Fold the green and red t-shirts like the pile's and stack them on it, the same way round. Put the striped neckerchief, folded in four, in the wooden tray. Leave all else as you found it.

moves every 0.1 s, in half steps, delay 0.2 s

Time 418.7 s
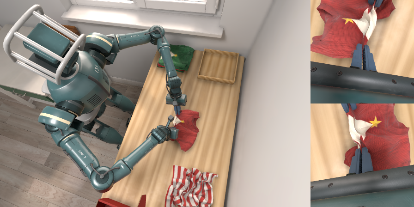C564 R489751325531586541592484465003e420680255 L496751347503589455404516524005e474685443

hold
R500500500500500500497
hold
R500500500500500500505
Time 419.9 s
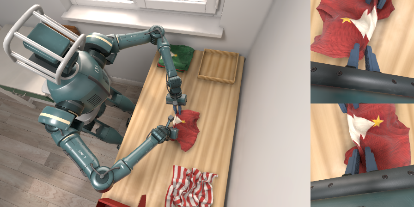C564 R489751325531586541592484465015e420680255 L496751347503589454404515523015e473685443

R498488499 L502486501
R500474497500500500507 L500474503500500500507
R501464496 L501464506
R502460494 L504462505
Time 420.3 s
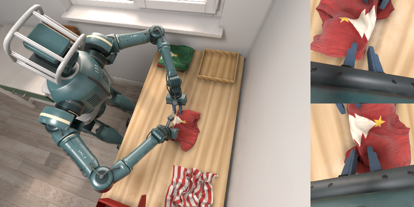C564 R489750325530586541592484465025e420679254 L496750347503589454404515523025e473685443

R508466489494500501500 L515466503504502498500
R521474480491500503505 L529474501508502496505
R541482473489502505500 L549480495509502497500
R556488466488502504500 L565486491509502497500
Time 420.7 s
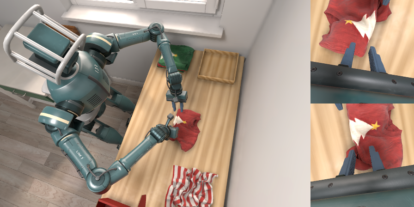C564 R489742323531587540592483466032e419675253 L498742348503589455404515524032e474681444

R558494465489502505500 L566492490508504499500
R553500466491502506500 L562500492507502497500
R549512468491502506500 L557510491506502499500
R545520470493502507503 L551520489504500501503
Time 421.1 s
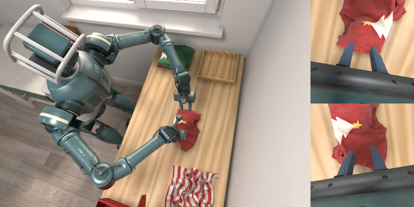C564 R500739316528590532593484466037e424673258 L510739347504592461405516527037e476679436

R539526476495504507500 L545526492504500501500
R531528480497504505500 L536528494504500501500
R522524486496502502500 L525522496
R514518490 L517516497503500500500
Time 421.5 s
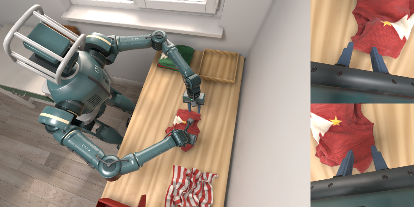C564 R509743310523593528593487465040e429676265 L521743345503593465405514528040e477681427

L508508499
hold
R500500500
hold
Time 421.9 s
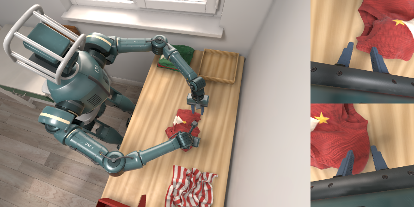C564 R513747308523594526593488464040e432679269 L524747344503594466405513529040e478683422

R501500498499500502500 L502500501
R504502498499500504500 L504498501502500504500
R507504497499500509500 L508494499504500508503
R509508494500500514500 L512492496508500510500
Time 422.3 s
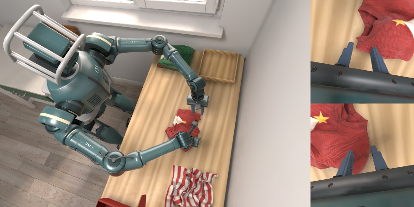C564 R513747307522594525593488465040e432679269 L525747344503594467405513529040e478683422

R508510491500500517500 L512494496508502513503
R506514495500500517500 L511498498508502513500
R502516497501500516500 L507502497506502512500
R501518498502500511500 L503512500506502509500
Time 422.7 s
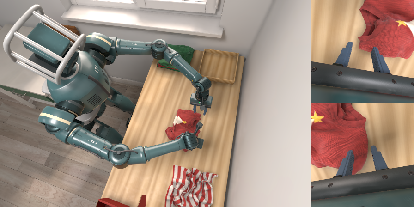C564 R515749306512596525593498465040e436681276 L527746343494596471405503530044e477683414

R498520499500500507500 L500524500
R498520499499500504500 L502532501503500502500
R500518500499500504500 L502532501503500502500
R500514500 L501526498503500502500
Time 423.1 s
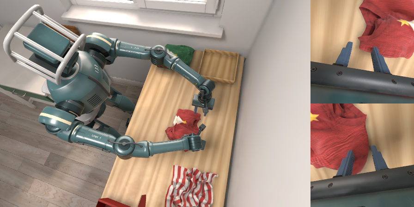C564 R515753306505596526593505465040e439684286 L527749343489596475405497531044e476684405

R499510502 L501518498
R498504499499500502500 L500510500502500501500
hold
hold
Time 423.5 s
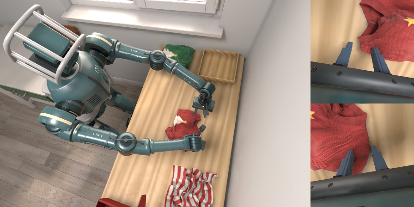C564 R515755306503596526593507465040e440686290 L527754343487596477405495531044e474686399

hold
L500500500
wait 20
R500504500500500497500 L497506500498500499500
R500510500499500494500 L497512500498500496500
